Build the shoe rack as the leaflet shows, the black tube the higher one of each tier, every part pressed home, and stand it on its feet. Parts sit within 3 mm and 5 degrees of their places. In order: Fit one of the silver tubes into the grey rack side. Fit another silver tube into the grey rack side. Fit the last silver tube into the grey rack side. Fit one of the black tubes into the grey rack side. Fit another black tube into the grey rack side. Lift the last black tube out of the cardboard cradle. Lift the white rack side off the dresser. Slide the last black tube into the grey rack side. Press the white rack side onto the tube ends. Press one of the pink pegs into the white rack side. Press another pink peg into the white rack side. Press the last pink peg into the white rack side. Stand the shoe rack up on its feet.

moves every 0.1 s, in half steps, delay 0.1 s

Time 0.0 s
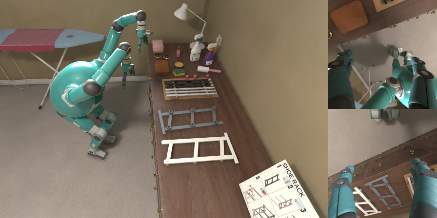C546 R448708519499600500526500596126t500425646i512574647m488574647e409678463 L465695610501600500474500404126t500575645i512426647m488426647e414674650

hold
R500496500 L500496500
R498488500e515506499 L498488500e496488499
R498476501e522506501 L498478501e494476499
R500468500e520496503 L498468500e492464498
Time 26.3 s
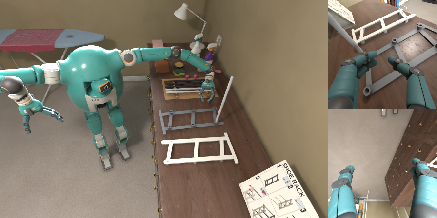C546 R367687403517599498589486544126t500425646i512574647m488574647e291650434 L585740513482557420411526538024t500521645i512480647m488480646e526679565

L484506533525526490500
L486508534525524490500
L487508536525524490500
L487510536525524490500
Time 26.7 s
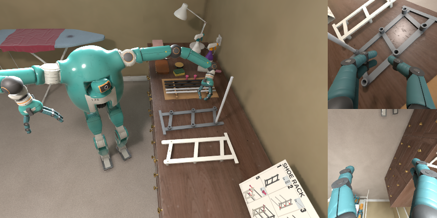C546 R367687403517599498589486544126t500425646i512574647m488574647e291650434 L581743521474572436423524559024t500521645i512480647m488480646e526676565

L491510537525524490500
L493512537525524490500
L495512538525524490500
L495512538525524490500
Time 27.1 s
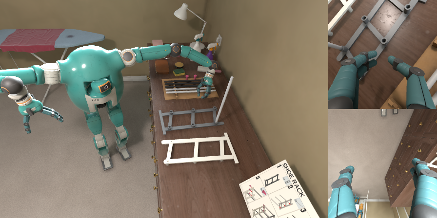C546 R367687403517599498589486544126t500425646i512574647m488574647e291650434 L580745530471585456437517575024t500521645i512480647m488480646e526674564

L497514538527524490500
L499514539527524490500
L501514539525524490500
L501514539525524490500
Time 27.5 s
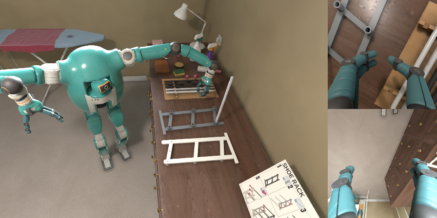C546 R367687403517599498589486544126t500425646i512574647m488574647e291650434 L580749539472594479453506588024t500521645i512480647m488480646e526671564

L503512540528524488500
L503510540528522488500
L505512538525522490500
L507512539527522490500
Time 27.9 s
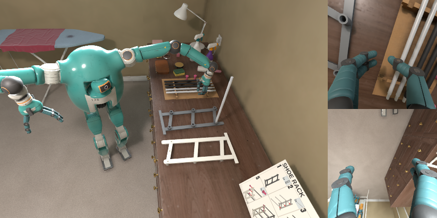C546 R367687403517599498589486544126t500425646i512574647m488574647e291650434 L581752548479598502468491594024t500521645i512480647m488480646e525669565

L507512539527522490500
L507512537525522490500
L506510532523520489500
L505508528521518491500
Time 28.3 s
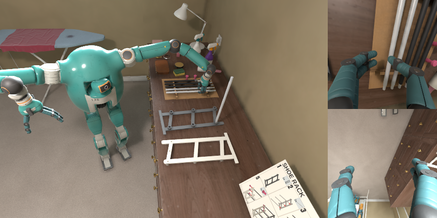C546 R367687403517599498589486544126t500425646i512574647m488574647e291650434 L583754557489597524482475595024t500521645i512480647m488480646e525667566

L505506524516514494500
L502506519514510495500
L501504513509506498500
L501502504502502499500
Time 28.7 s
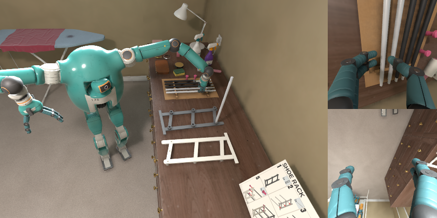C546 R367687403517599498589486544126t500425646i512574647m488574647e291650434 L583755561496594534489466593024t500521645i512480647m488480646e524667567

hold
L500500500
hold
L500506502
L496518507
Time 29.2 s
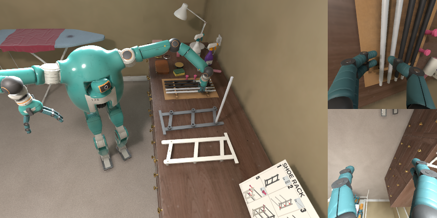C546 R367687403517599498589486544126t500425646i512574647m488574647e291650434 L584756561496594534489466593024t500521645i512480647m488480646e524667567

L497530512e506506491
L497538514
L499536512
L499530514
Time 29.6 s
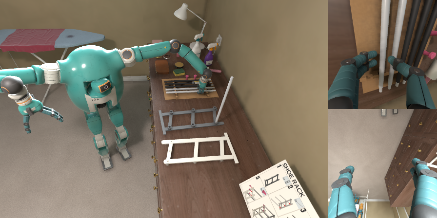C546 R367687403517599498589486544126t500425646i512574647m488574647e291650434 L583763564496594534489466593024t500521645i512480647m488480646e525669565

L498518508
hold
hold
L500500500
